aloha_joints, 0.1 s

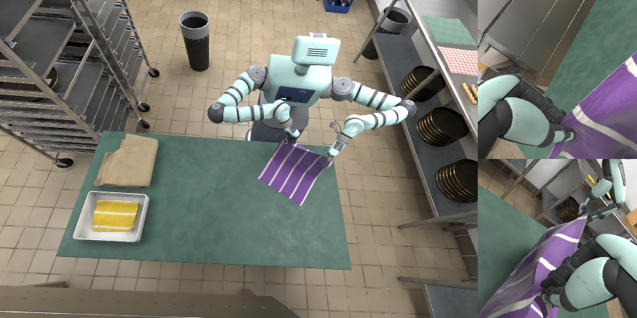R joints 90 54 -59 137 92 -80 65, 368 -6 210, 11 2 -99, 45 89 7, 0, tips 10 31 105, 17 40 105, 3 42 106. L joints 85 86 -61 137 86 -68 74, 456 169 221, 13 -6 -99, -88 44 -14, 0, tips 12 -33 106, 18 -41 105, 5 -41 107. Torso joints 203. Base. Camera 955 -280 1147, -43 2 -90, -9 99 7
[1.483, 1.504, -1.071, 2.384, 1.496, -1.183, 1.289, 0.00, 0.012, -0.033, 0.106, 0.018, -0.041, 0.105, 0.005, -0.041, 0.107, 1.568, 0.946, -1.029, 2.392, 1.604, -1.402, 1.137, 0.00, 0.010, 0.031, 0.105, 0.017, 0.040, 0.105, 0.003, 0.042, 0.106, 0.203, 0.000, 0.000, 0.000]

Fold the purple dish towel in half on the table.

[1.483, 1.505, -1.071, 2.384, 1.496, -1.183, 1.289, 0.00, 0.015, -0.056, 0.096, 0.016, -0.027, 0.098, 0.004, -0.031, 0.102, 1.564, 0.949, -1.028, 2.390, 1.604, -1.399, 1.131, 0.00, 0.015, 0.052, 0.097, 0.015, 0.027, 0.099, 0.004, 0.035, 0.102, 0.203, 0.000, 0.000, 0.000]
